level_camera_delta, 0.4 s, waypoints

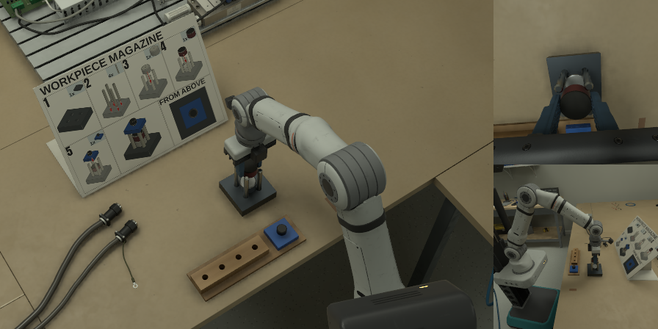R 40 1588 1040, -1 100 0, 83 1 56, 39. Camera 1702, 2 84 55, 100 -2 0

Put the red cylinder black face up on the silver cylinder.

R499540501500500500461
